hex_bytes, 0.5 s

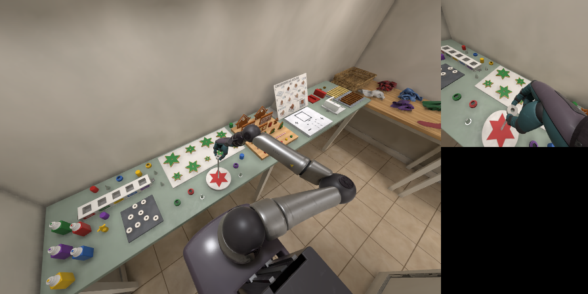R -12 641 491, -27 93 -25, -68 0 74, 10, tips 15 29 124, 15 64 125, 7 45 63, -10 42 56, -22 42 51. Base. Camera 888, 0 76 65, 100 0 0

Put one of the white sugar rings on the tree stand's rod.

77F7FD98E800800800FFF800800800800800800800800800800800800800800800800800800
